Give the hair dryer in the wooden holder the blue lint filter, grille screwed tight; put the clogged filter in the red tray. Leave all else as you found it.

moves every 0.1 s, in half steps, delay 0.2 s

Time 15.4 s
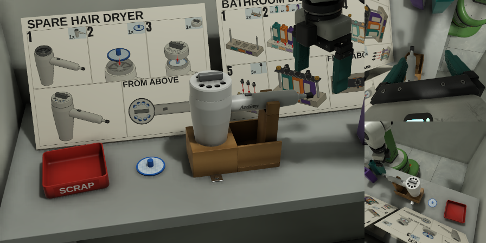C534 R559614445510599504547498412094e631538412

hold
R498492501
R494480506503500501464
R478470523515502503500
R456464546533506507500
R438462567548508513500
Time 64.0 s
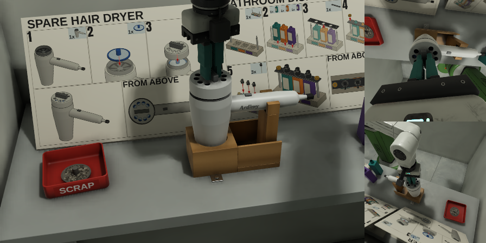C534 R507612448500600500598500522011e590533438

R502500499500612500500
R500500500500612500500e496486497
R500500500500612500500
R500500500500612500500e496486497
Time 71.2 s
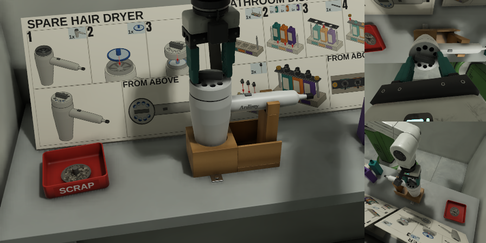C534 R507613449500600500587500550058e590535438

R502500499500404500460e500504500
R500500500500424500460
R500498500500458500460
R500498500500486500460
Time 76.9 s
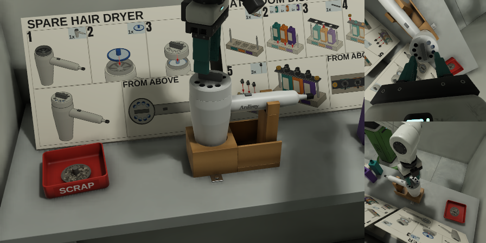C534 R502604448493599509462506408044e590527436

R419476489543500538500e479540516
R442484493531500529500e482536514
R463492495518500517500
R483494498509500509500
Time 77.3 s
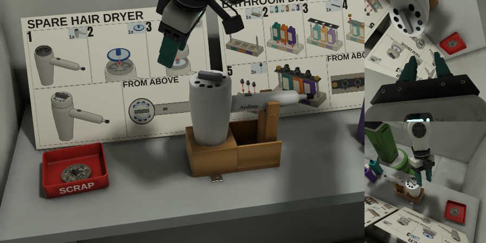C534 R485599447467586539458524413044e587534439

hold
hold
hold
R500500500
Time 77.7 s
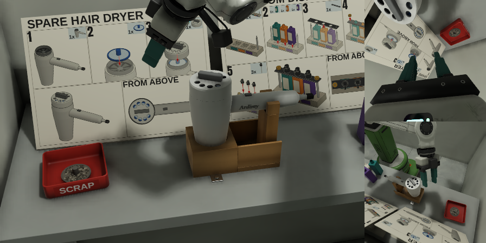C534 R481598446463581544456527414044e586536440

hold
hold
hold
hold
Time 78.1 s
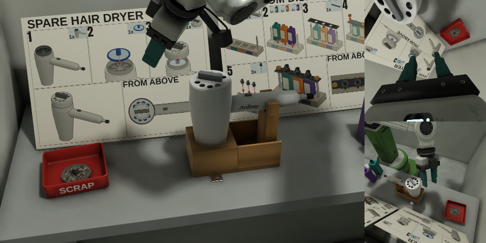C534 R481598446463581544456527414044e586536440

hold
hold
hold
hold
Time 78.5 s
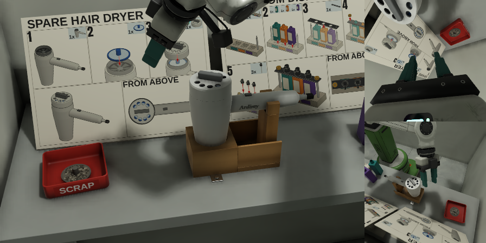C534 R481598446463581544456527414044e586536440

done
